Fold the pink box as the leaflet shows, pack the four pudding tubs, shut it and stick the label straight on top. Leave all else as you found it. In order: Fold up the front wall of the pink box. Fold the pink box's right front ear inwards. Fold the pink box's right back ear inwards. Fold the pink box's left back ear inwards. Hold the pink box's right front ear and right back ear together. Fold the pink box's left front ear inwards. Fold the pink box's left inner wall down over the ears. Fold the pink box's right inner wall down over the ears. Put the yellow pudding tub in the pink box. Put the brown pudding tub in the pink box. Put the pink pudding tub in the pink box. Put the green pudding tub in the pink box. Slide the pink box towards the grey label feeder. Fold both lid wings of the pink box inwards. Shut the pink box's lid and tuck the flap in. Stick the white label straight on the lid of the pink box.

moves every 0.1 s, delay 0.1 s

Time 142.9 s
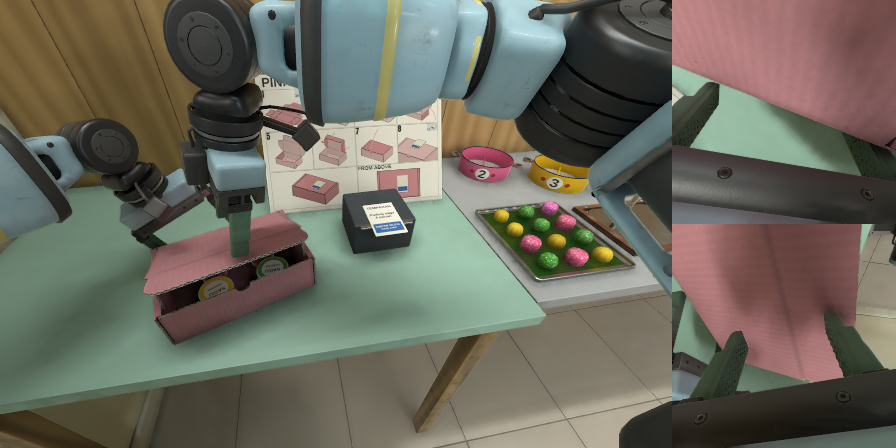C541 R466562316480598497550507414070e553515307 L440591344531593519418536455110e397538261 E484540

hold
R500502499
R502511496499500499500 L501500498
R504522494498501498500 L501500497
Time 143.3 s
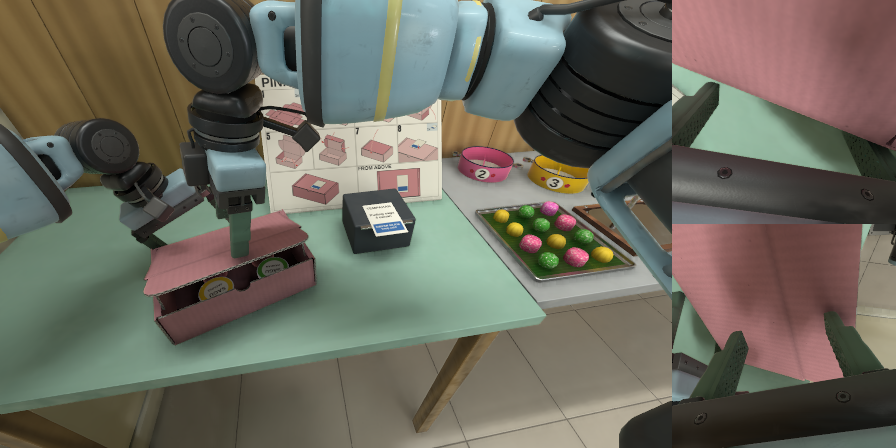C541 R466563316480598497550507414070e553515307 L440591344530593519418536455110e397538261 E484540

R505528492497501498500e503510504 L501500497
R504527493e505507503 L502500497
R503523495504501503500
R502520497510500506500
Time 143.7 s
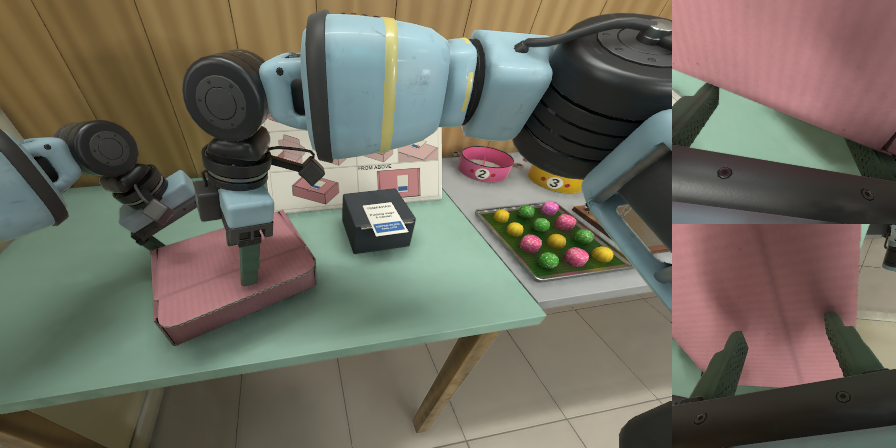C541 R468574313482598494549504413070e554518308 L440591343530593519418536455110e396538260 E484540

R502518498513500507500
R501516499514500507500
R500512499513500507500
R499507501511500506500
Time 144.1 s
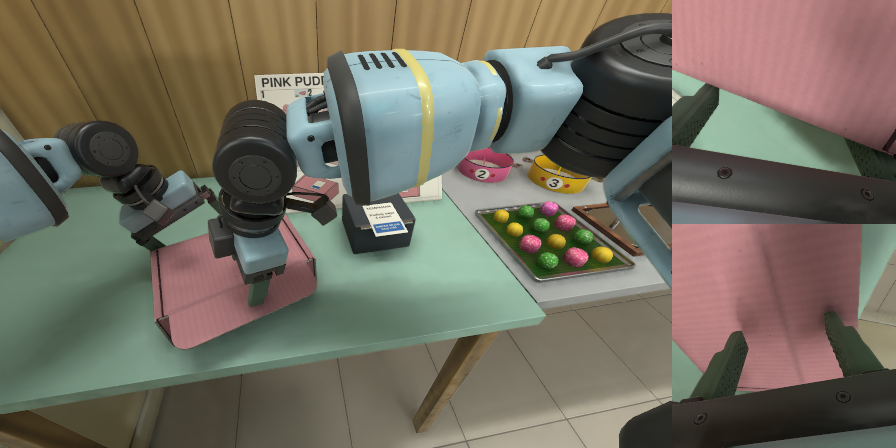C541 R469581312471595513547526416070e560518309 L440591343530593519418536455110e396538260 E484540

R499506502511500506500
R499507503511500506500
R498506503510500505500e503496499
R498505503509499505500e500498499 L500501500500499500500
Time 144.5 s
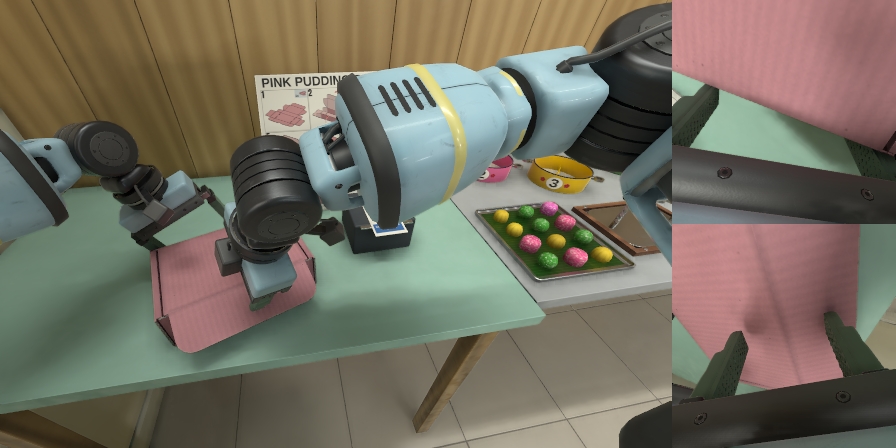C541 R468583313463589528544543421070e563517309 L440591343531593519418536455110e396538260 E484540

R498505504510500505500e500500500
R498504505510500505500e500500500
R497502506509500504500
R496500508507500504500
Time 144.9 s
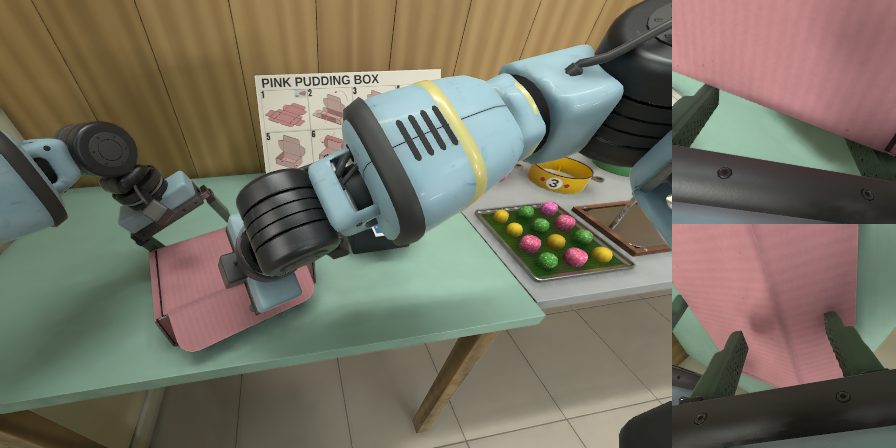C541 R468583313456581538541556428070e563515308 L440591343530593519419536455110e396538260 E484540

R495495511502501501500 L502500500
R494491512498501499500 L503500499
R495492510498500499500
R497496506
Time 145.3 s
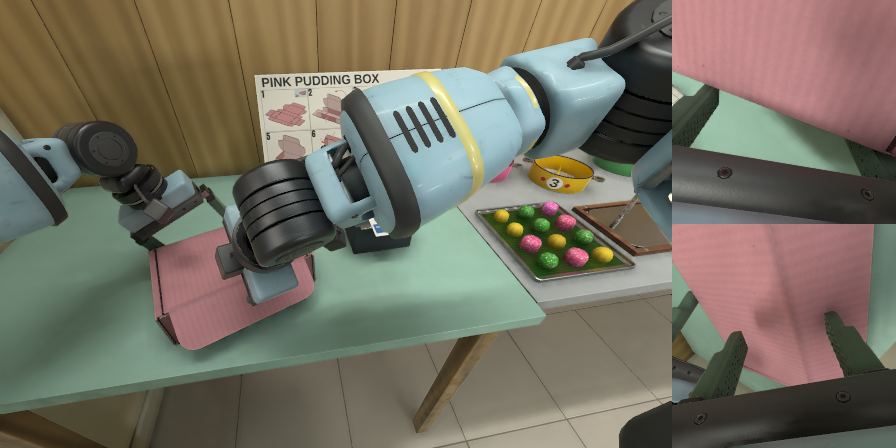C541 R467581316457581538541556428071e563515308 L440591344530593520419536454110e396538260 E484540

hold
hold
hold
R499503503496501497503
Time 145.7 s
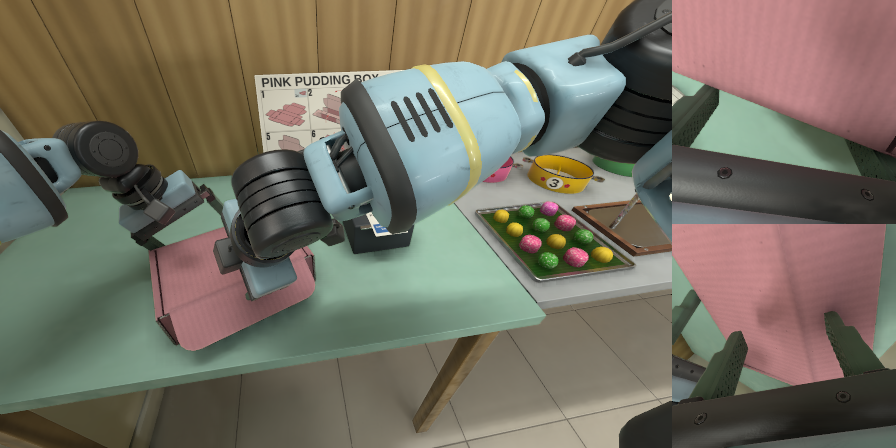C541 R466580316457582538541555428070e563514308 L440591343530593520419536454110e396538260 E484540

R499506502491501494504
R500509501488500493500
R501511500487500493503
R501512500487500493500
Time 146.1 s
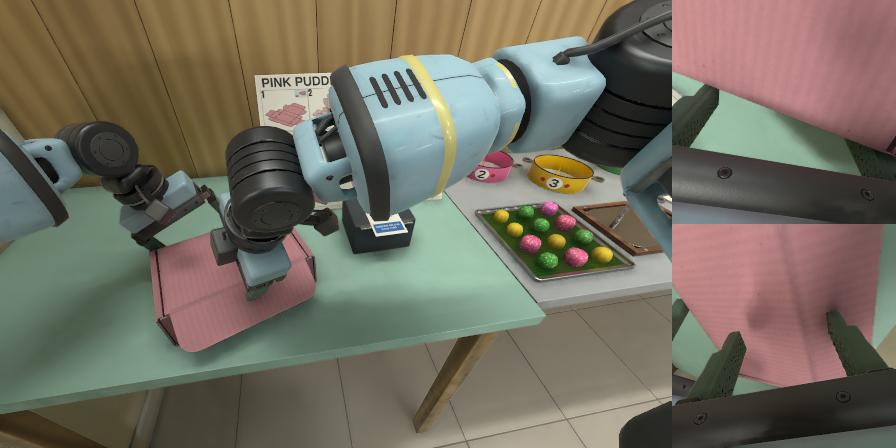C541 R466581316464589526545542421076e561516308 L440591343530593519419536454110e396538260 E484540

R501512499489500494511e491508502
R501512498496500498500
R502510496504500502500
R502509498508500504500
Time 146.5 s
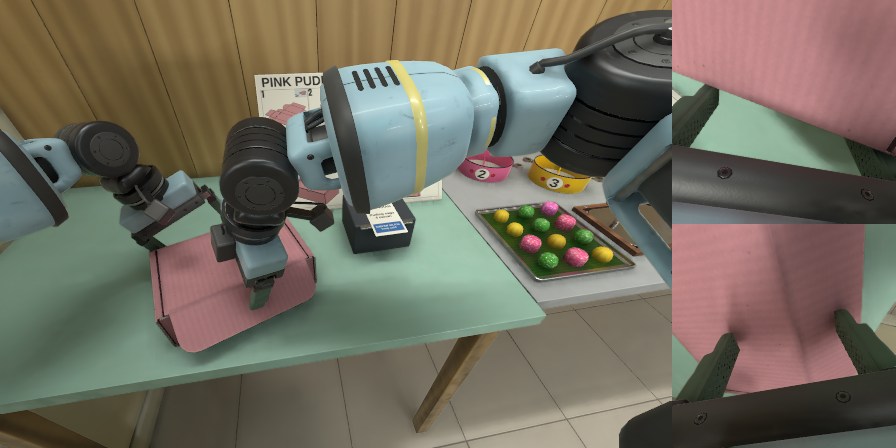C541 R467584315469593517547530417087e559518309 L440591343530593519419536454110e396538260 E484540

R500507501508500504500
R498505505508500504500
R496504508508500504500
R495502511507500503500
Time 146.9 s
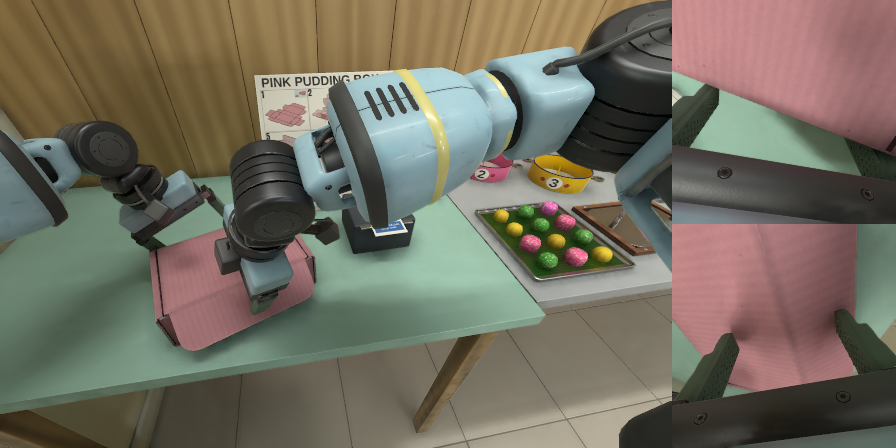C541 R467585315463589526545542421087e561517309 L440591343530593519419536454110e396538260 E484540

R495499511505500502500
R495495510504501502500
R495490510
R496488508
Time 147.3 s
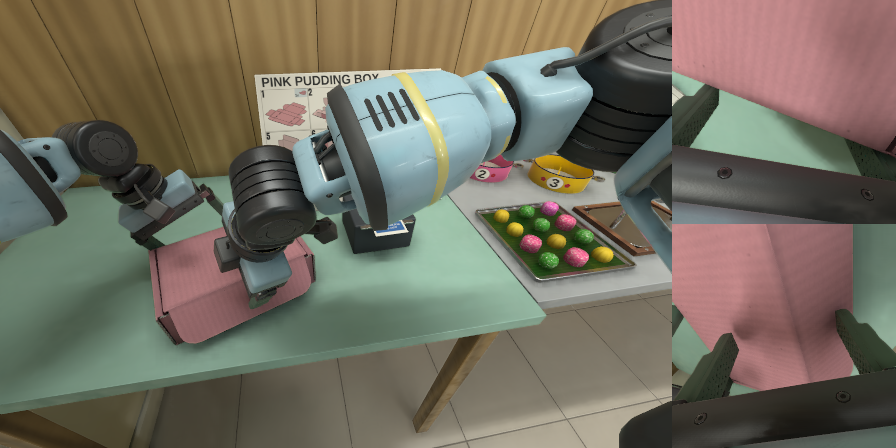C541 R465584318461587531543547423088e560517308 L440591343530593520419536454110e396538260 E484540

R497489507502500501500e501494498
R497492506e500494498
hold
hold
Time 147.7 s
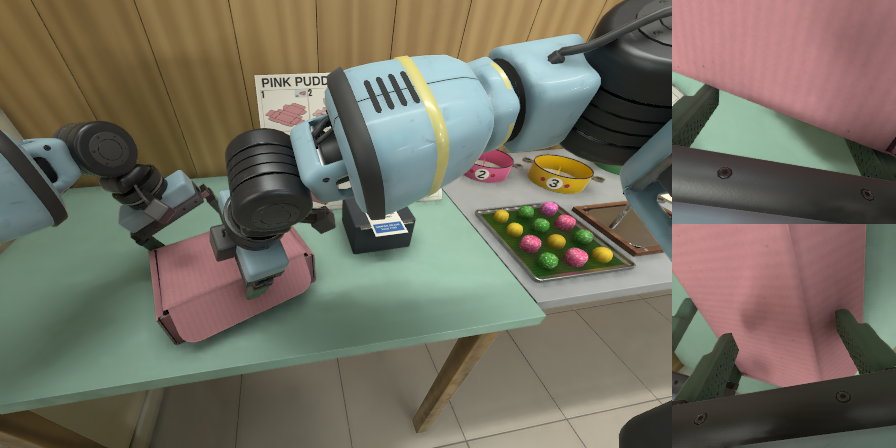C541 R465581319461587531543547423088e560515308 L440591344530593520419536453110e396538260 E484540

hold
R500502500501500501511
R502506497501500501522
R503510495
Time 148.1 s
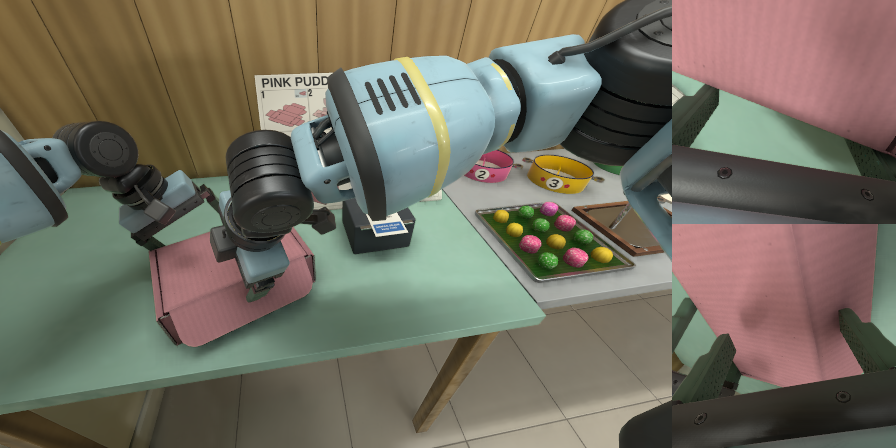C541 R465581319460586531543548423100e561515308 L440591343530593520419536454110e396538260 E484540

R503515495
R503517495
R503516495
R501510500502500500500
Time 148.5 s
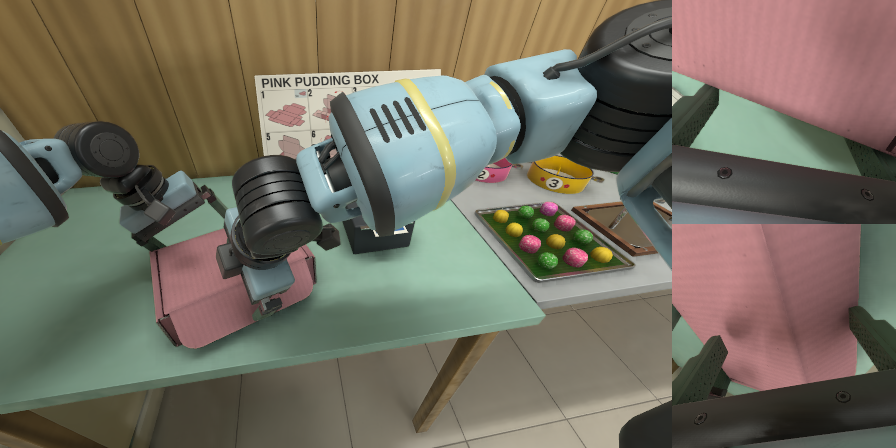C541 R466586316460586531543548424110e561517308 L440591343530593519419536454110e396538260 E484540

R499505504502500501500
R498503505502500501500
hold
hold
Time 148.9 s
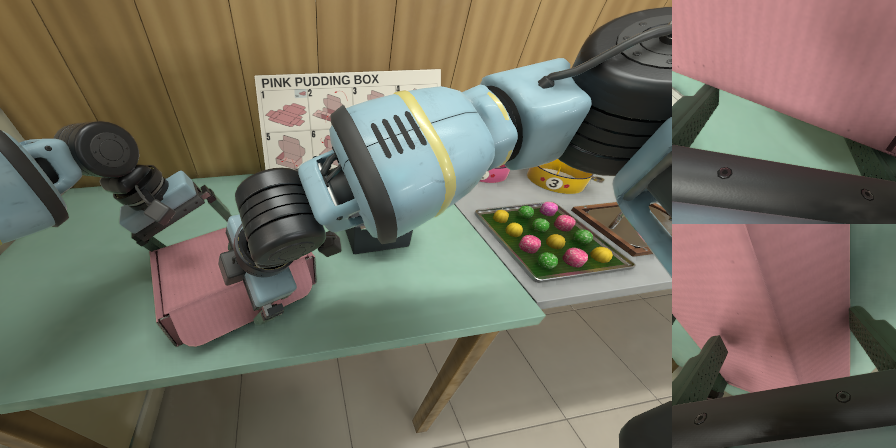C541 R466588316459585533543549424110e561518309 L440591343530593519419536454110e396538260 E484540

R501503500
R502504498
R501504500502501501500
R499502503
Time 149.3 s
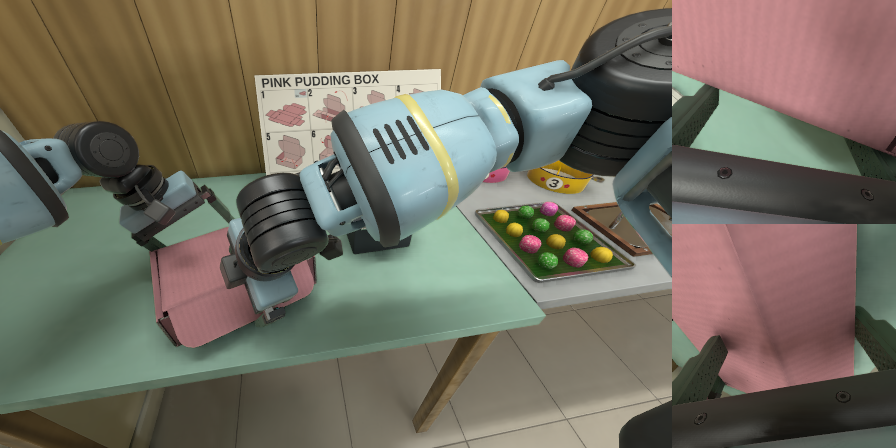C541 R467588315459585533543550425110e561518309 L440591343530593519419536454110e396538260 E484540

R498501504
hold
hold
hold
R498495505501500500492e499495498
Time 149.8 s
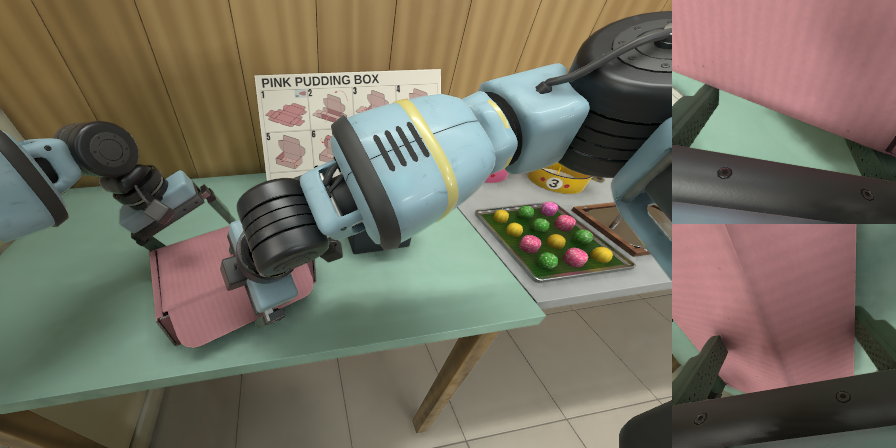C541 R466589316459584534542551425110e561518309 L440591343530593520419536454110e396538260 E484540

R497489508502500501482e499493497
R496485508502501501500
R498487506500501500490
R498486504498500499490
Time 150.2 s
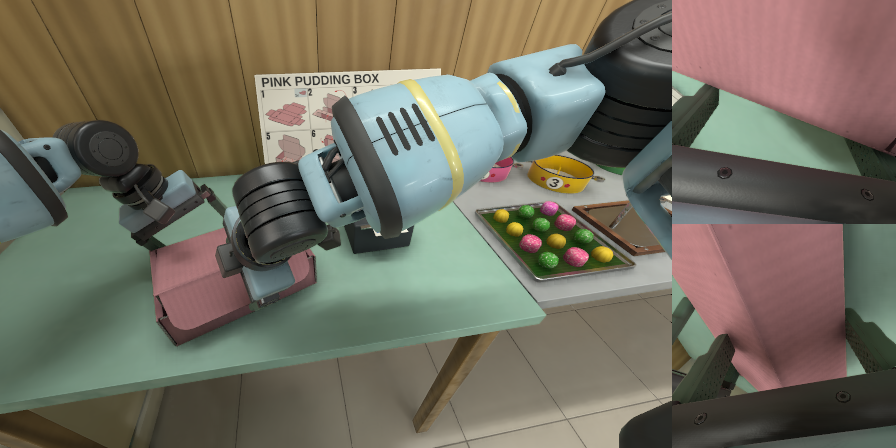C541 R465583318457582538541555427095e561515308 L440591343530593519419536454110e396538260 E484540

R498482504497500498490
R498484504496500498490
R497486506497500499490
R496494509498501499500
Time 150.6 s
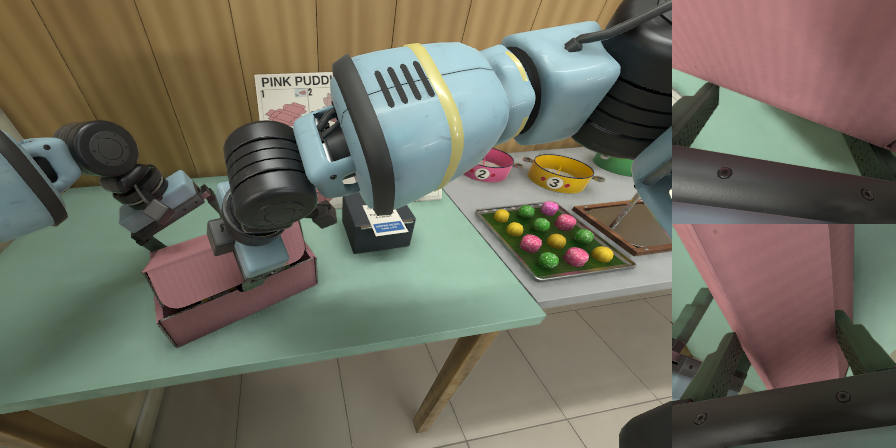C541 R464576320458584535542552426079e562513307 L440591343530593519419536454110e396538260 E484540

R495500510498501499496
R496502507
hold
hold
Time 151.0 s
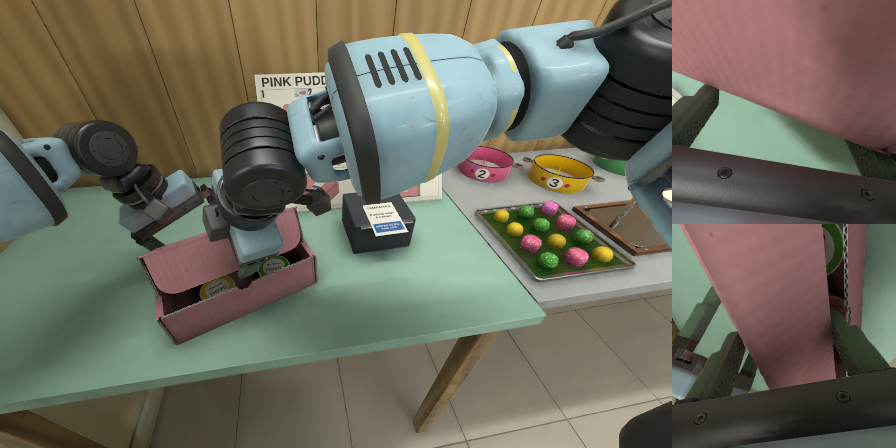C541 R463575323459585534542551425075e560513307 L440591343530593519419536454110e396538260 E484540

hold
R500506501492500496496e493501500
R500508501486500492500e488505501
R501512500481501489500
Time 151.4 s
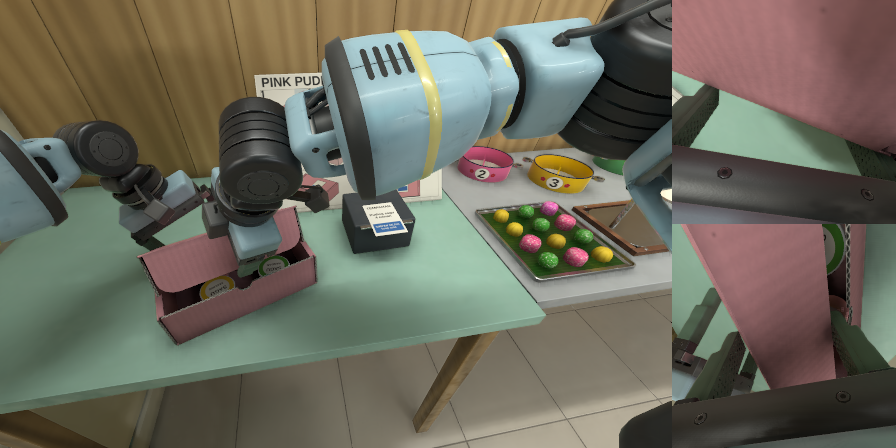C541 R462575323461587530544546423076e560513307 L440591343530593519419536454110e396538260 E484540

R501516499480501489500
R501514499485500493500
R500505500493500497500
hold
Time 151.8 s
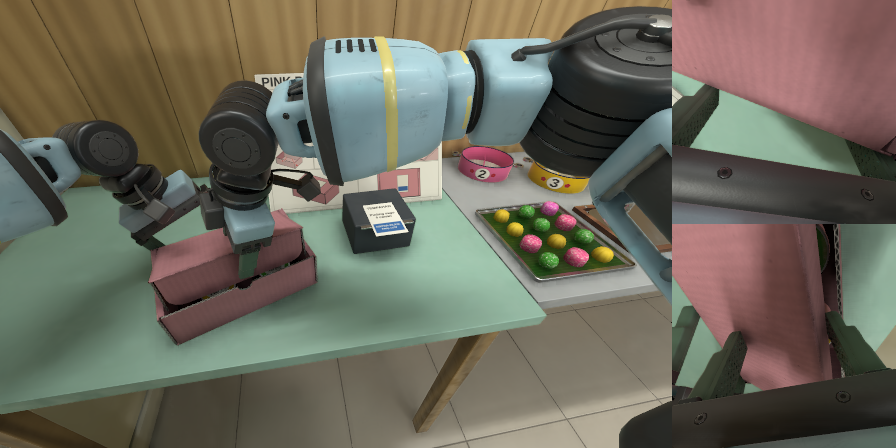C541 R463578323471595513548526416072e555518308 L440591343530593519419536454110e396538260 E484540

hold
R500504499496500498500
R501505498494500497510
R502505496494500497500
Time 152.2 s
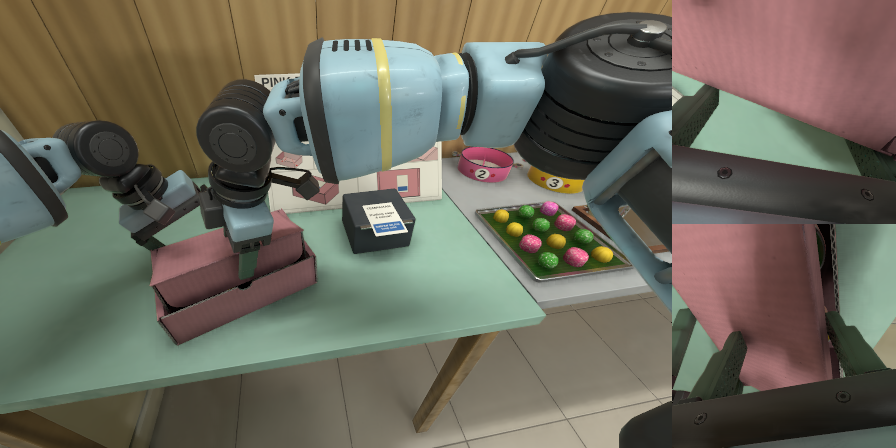C541 R463579323473596510548522415072e554518308 L440591343530593519419536454110e396538260 E484540

R503503494496500498515
R504502492497500498500
R504503492496500498500
R504506494494500497500
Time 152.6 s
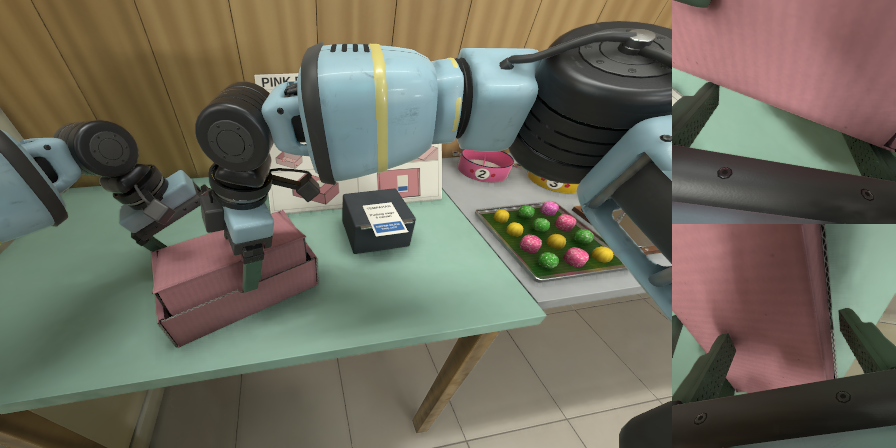C541 R464580320476597505548516414094e553520308 L440591343530593519419536454110e396538260 E484540

R502509496494500497500
R501510498495500497500
R501510498
R501511499
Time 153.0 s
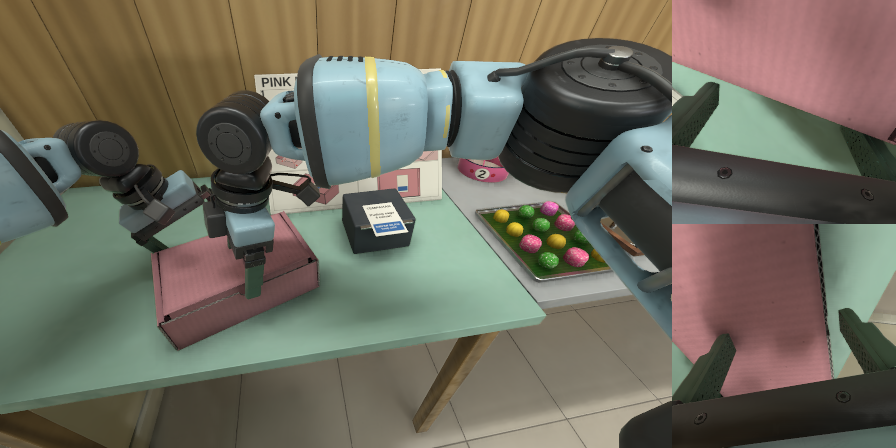C541 R465583319480598497549508413094e552522309 L440591343530593519418536455110e396538260 E484540

R500510499e500501500
R500508500
hold
hold
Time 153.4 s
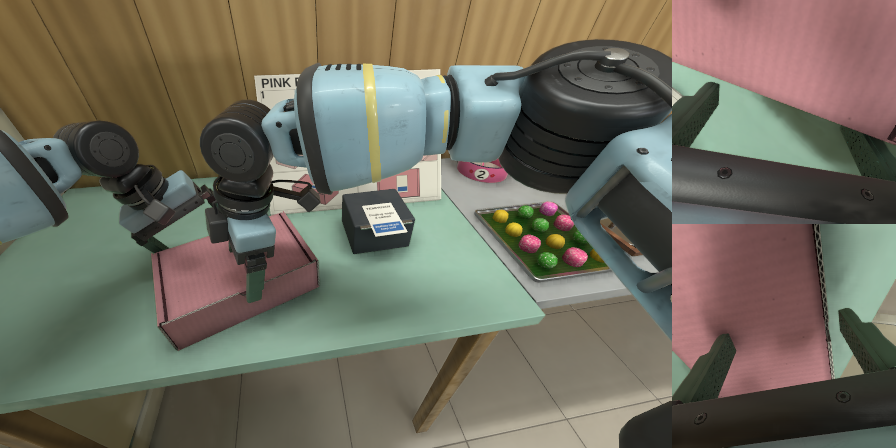C541 R465585319479598499549509413094e552523309 L440591343530593519418536455110e396538261 E484540

hold
R504489502501502499500
R508472504505504499460
R514466506511507500460
R520474505514508501460e520470491
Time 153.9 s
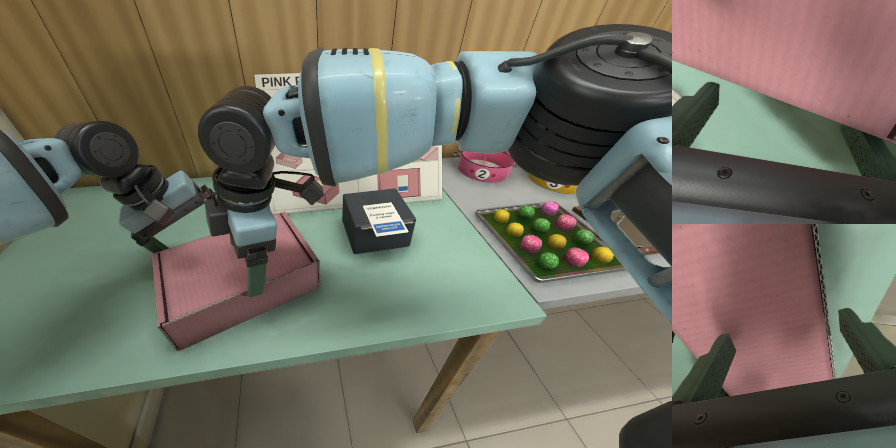C541 R467579319480598503546513412090e554519308 L440591343530593519418536454110e396538260 E484540

R524482505516509501460e523471490
R527488506516509501467
R528491506516509501500e523487494
R528491505516509500500e522499499 L499498500
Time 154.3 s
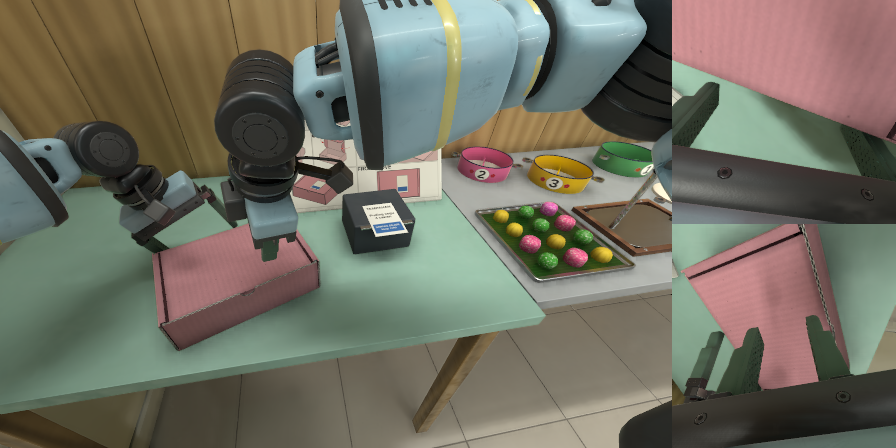C541 R476571322480594528534534412032e563507305 L440591343530593519419536455110e396538260 E484540

R527493505516509500500e520507503 L496483501
R527495505517509501500e518510504 L492468502500501500460
R528498505517509501500e514505501 L493463502501503501460
R529500505517509501500 L498468501501506501460
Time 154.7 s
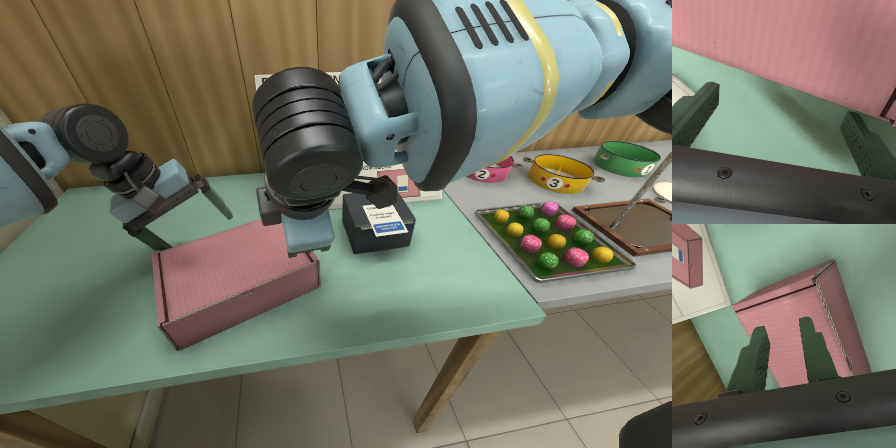C541 R488568324484584552522555419028e572509305 L439584343530593519418536455110e396535260 E484540

R529503506517509500500 L502479500502511502460
R530506506517510500500 L503490500503515504460e507492504
R530510506516510501500 L503496500503517504460
R530513506516509501500 L505497499503518504460
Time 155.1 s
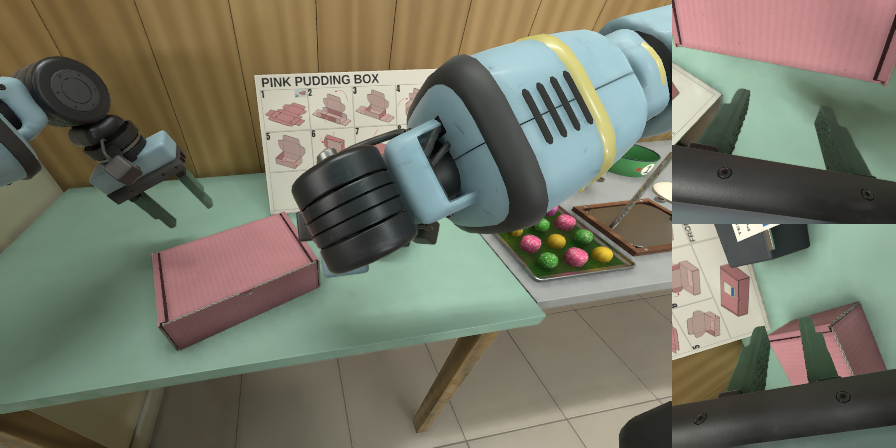C541 R501569327491567574511574434028e577509305 L439574343530594517411534469053e398531261 E484540

R531515506517509500500 L506498499503518504462
R530515505517509500500 L506498500503517504500
R528515504516509501500e492513507 L506498499503517504500
R526513504515508501500e491513506 L507498499503517504500
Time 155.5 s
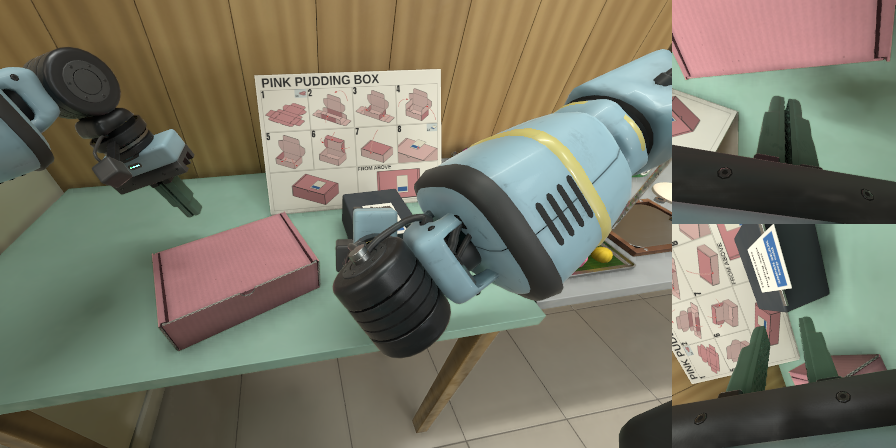C541 R514575330501547588501588453028e576514307 L441573343528595514404529495000e401530263 E484540

R516507503509505500500 L506498499503517504500
L507498499503517504500
L508498499503517504500
R500501500500500500500 L507498499503517504500e507496503
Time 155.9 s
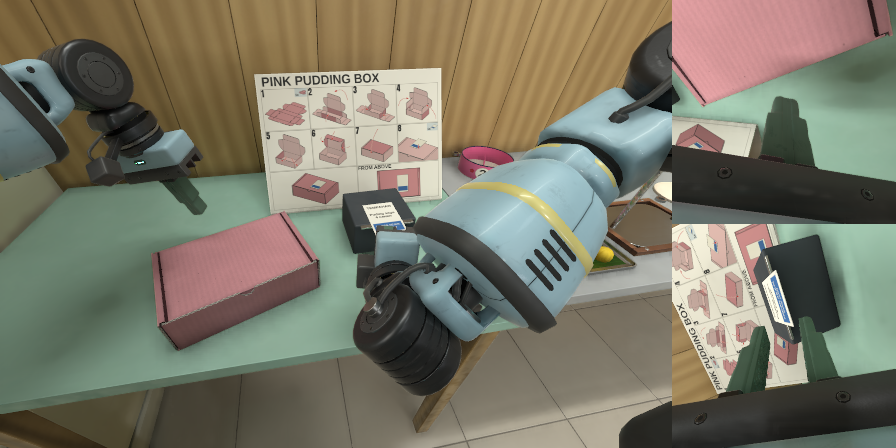C541 R521578331508534594497594466028e574517308 L444572342526596511405523521000e404530264 E484540

L507498499504518504500e506495503
L507498499504518504500e505496502
L507499499503517504500
L507498499503517503500
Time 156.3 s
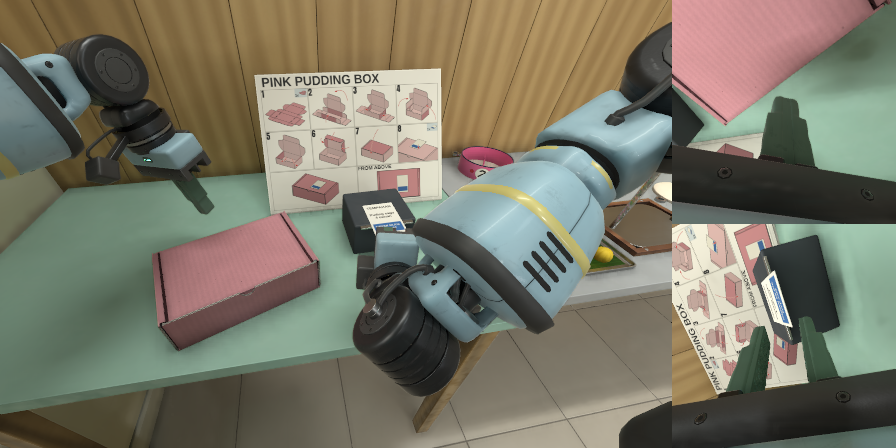C541 R521579331508534594497594466028e574517308 L447572342522597510413515546000e407529266 E484540

L508499499503517503500
L507498499503517504500
L507498499503517504500
L507498499503518504500
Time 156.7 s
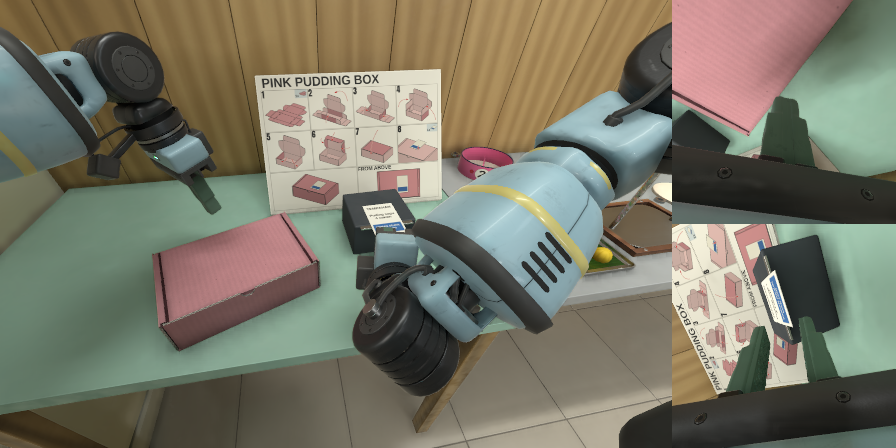C541 R521579331508534594497594466028e574517308 L450571342519598509427508567000e409529267 E484540

L507498498503518504500
L507498499503516504500
L504498500502510502500
Le501496499
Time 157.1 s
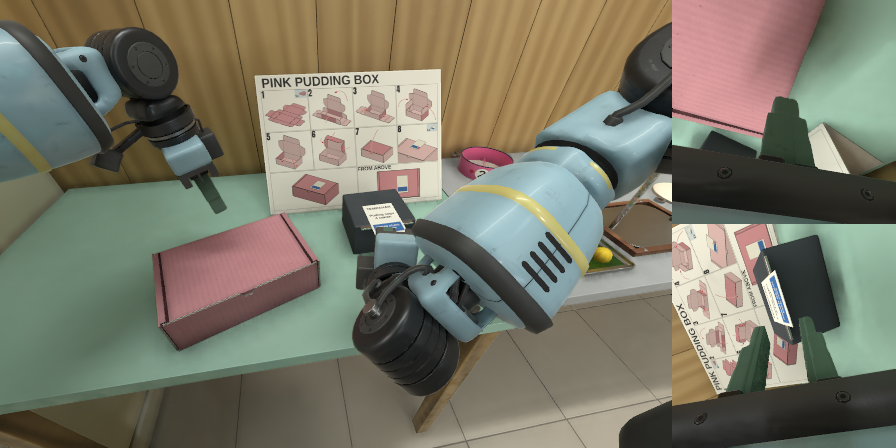C541 R521579331508534594497594466028e574517308 L453570341515598508446501584000e411528268 E484540

hold
L500500500
R501500502
R503506512
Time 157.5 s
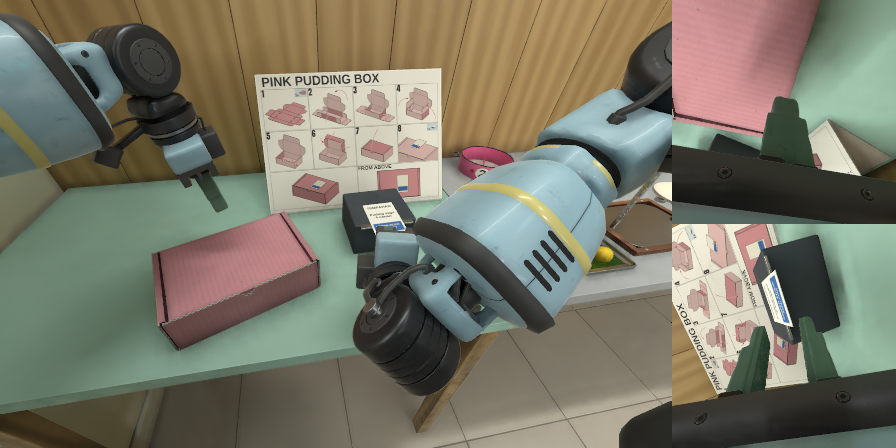C541 R521578331508534594497594466028e574517308 L453569341515598508449500586000e412527268 E484540

R505512523500499500500
R505513527
R504510524
R501505513
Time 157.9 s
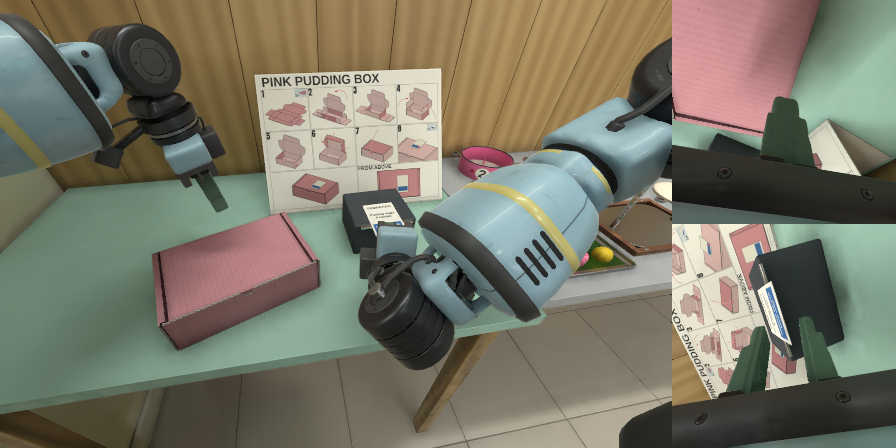C541 R523582339507534594497594466028e578519309 L453569341515598508449501586000e412527268 E484540

R500502504
hold
R500500500500500500472
hold
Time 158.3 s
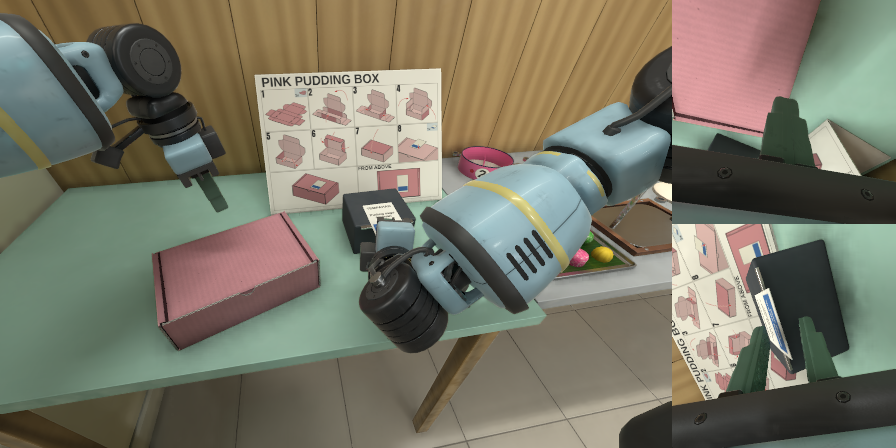C541 R523583342507534594497594466028e579520309 L453569341515598508449501586000e412527268 E484540

hold
hold
hold
hold
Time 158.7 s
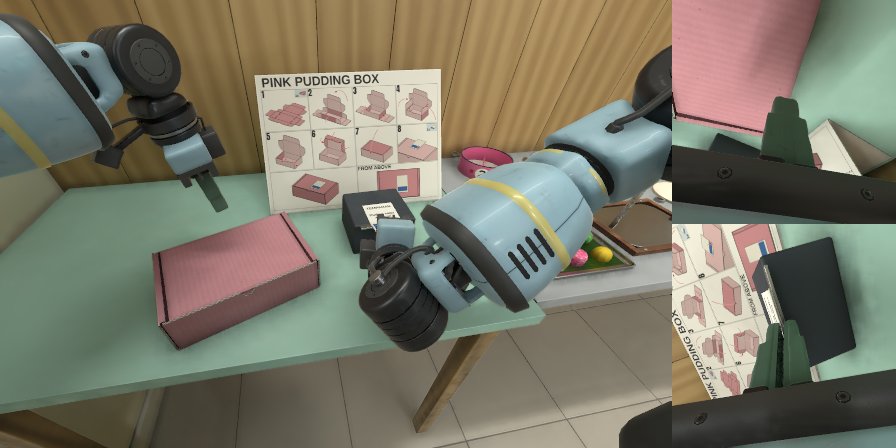C541 R523582343507532594497595468002e579520309 L453569341515598509449500586000e412527268 E484540

R501508499497500500500
hold
R501507498
R502502492e500496498
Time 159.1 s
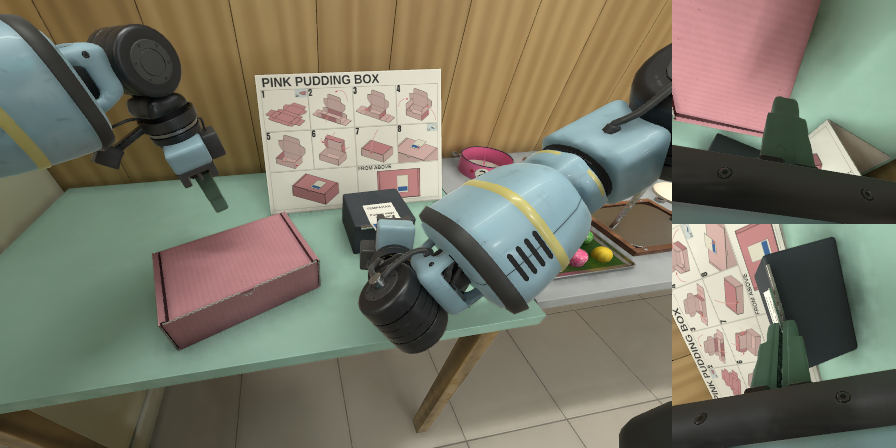C541 R523581343507531595498595469001e578520309 L453570341515598509449501586000e412527268 E484540

R503496484
R504485477
R504473477
R504471481
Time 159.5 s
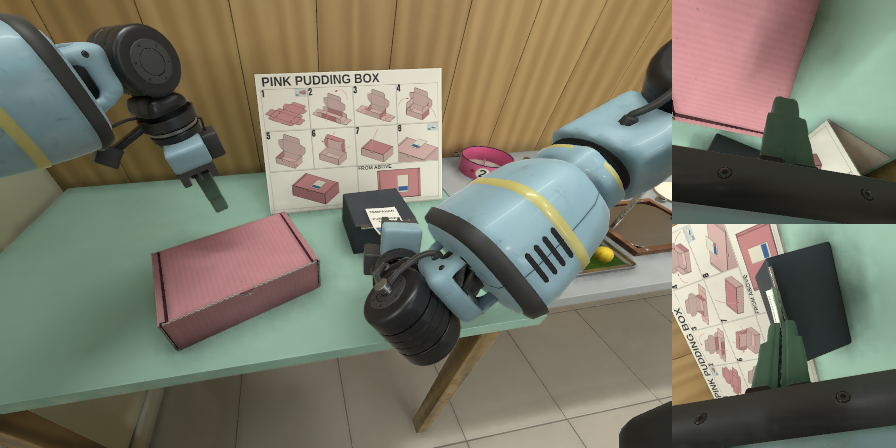C541 R524578337507533594498594467000e579517307 L453569341515598508449501586000e412527268 E484540

R503476485e504483491
R501486492
R500495497
hold
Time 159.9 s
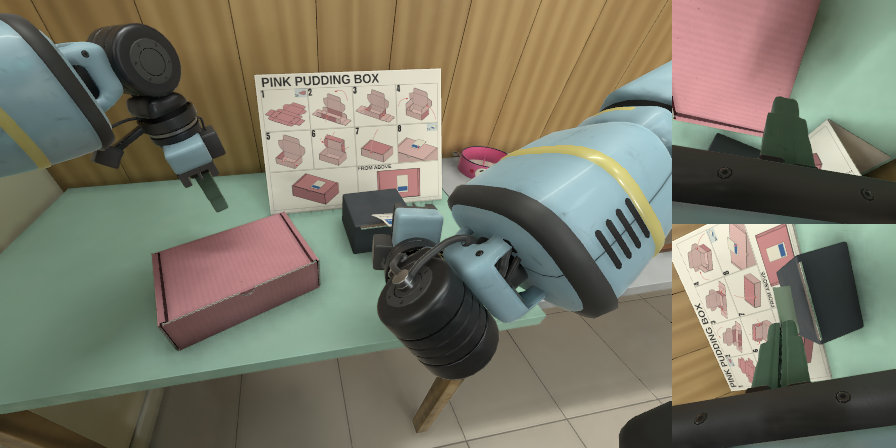C541 R525569330507534594498594466000e582510304 L453569341515598509449501586000e412527268 E484540

hold
R483499498500498500500
R465497495500494500500
R453497493500492500500e464497503
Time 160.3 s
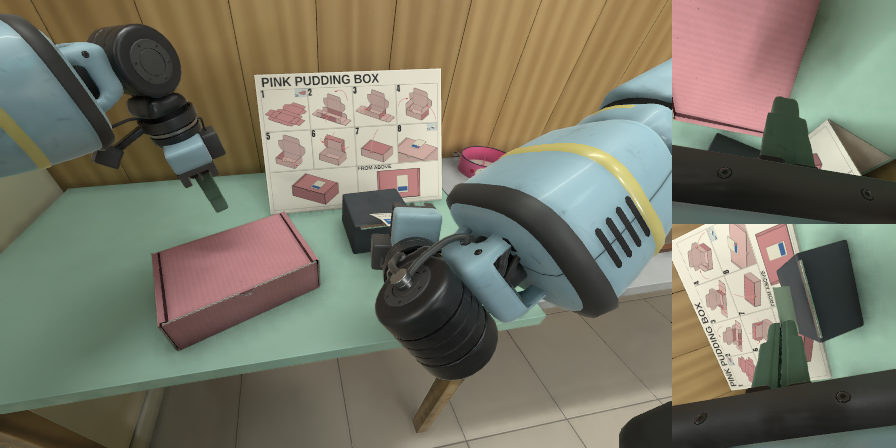C541 R523568330506534594498594466000e580510305 L453570341515598508449501586000e412527268 E484540

R449497492500491500500e462497502
R448498492500491500500e460499500
R448499492500491500500e462501499
R448502492500491500500e463503498
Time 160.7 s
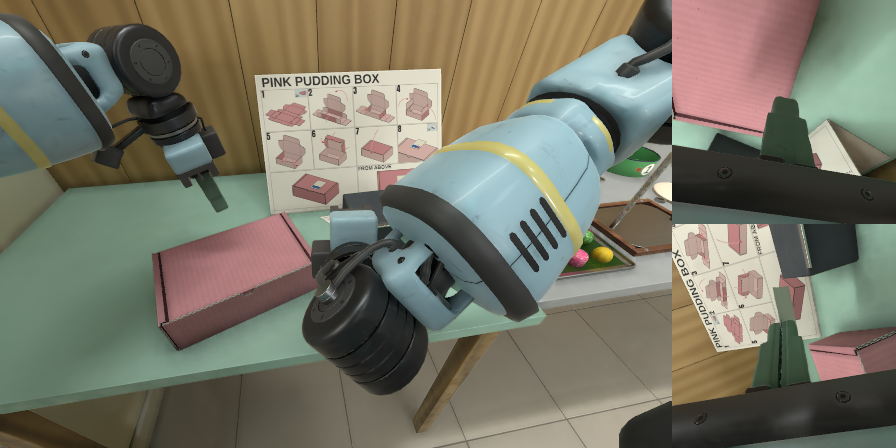C541 R502567327494534594503594466000e564509305 L453570341515598508449501586000e412527268 E484540

R449504492500492500500e463505497
R451505492500493501500e464508496
R453506492500493501500e467510496
R459506493500493500500e472508495
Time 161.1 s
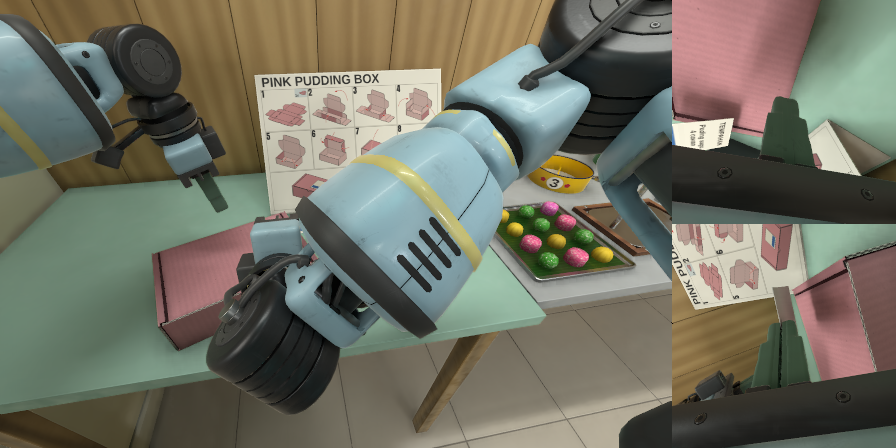C541 R480568323484534593506594467000e548511304 L453570341515598508449501586000e412527268 E484540

R468505495500495500500e478505495
R482503497500497500500
hold
hold
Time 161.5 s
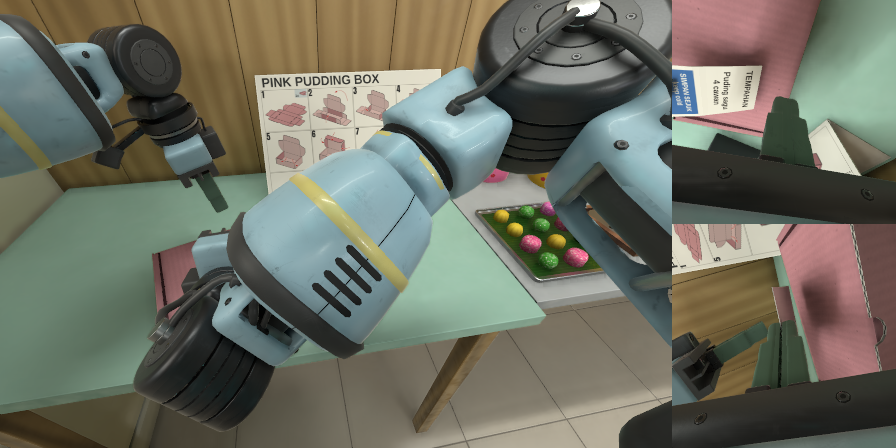C541 R466571321477534591509594467000e538514302 L453570341515598509449501586000e412527268 E484540

hold
R500500500
hold
R499506500
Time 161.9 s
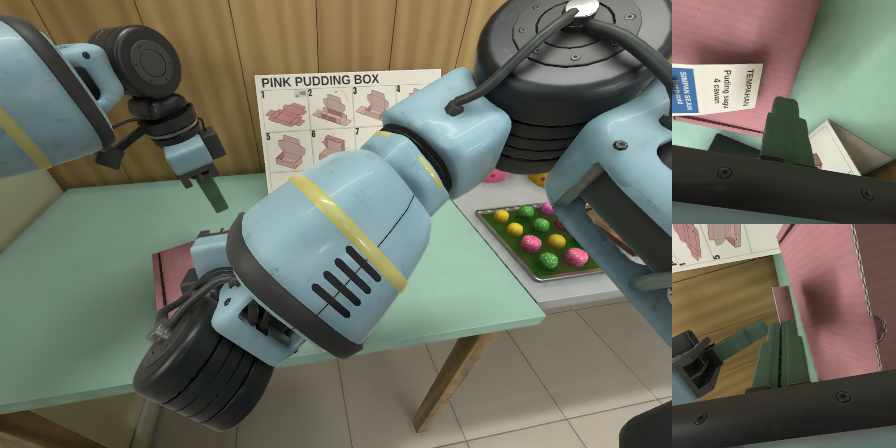C541 R466571321477534591509594467000e538514302 L453570341515598508449501586000e412527268 E484540

R498516500500499500500
R497523500500498500500 L505505495
R499522500 L515514486
R500515500 L518523483
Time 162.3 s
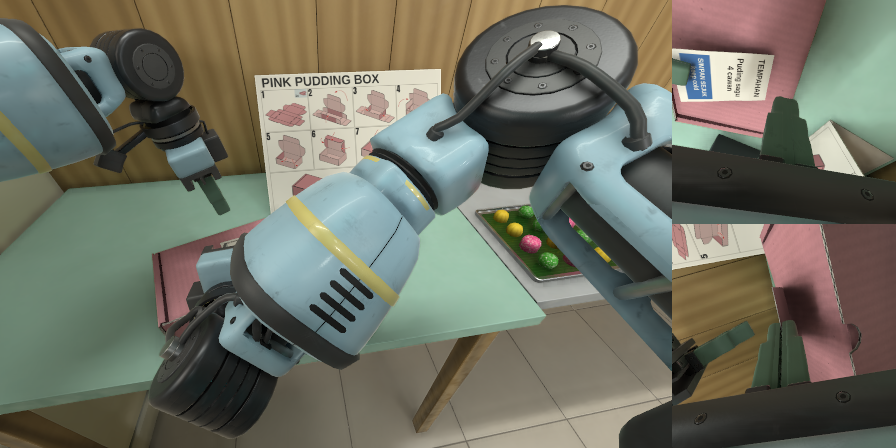C541 R465578321475534591509594467000e536518303 L455571340515598509449500586000e411527268 E484540

R500507500 L513527487
L506524494500501500500
L502517498
L500510500
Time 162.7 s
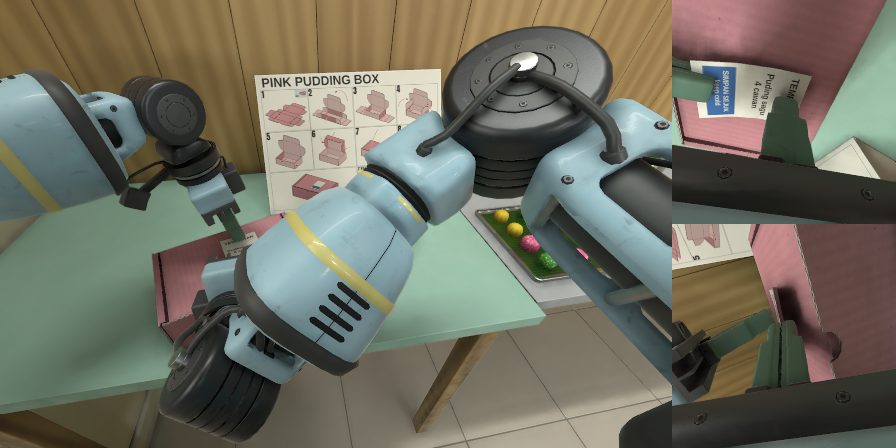C541 R465580321475534591509594467000e535521303 L460582335515598509449500586000e408532267 E484540

L500506500
R500499500500500500510 L500504500
R500498500500500500509
hold
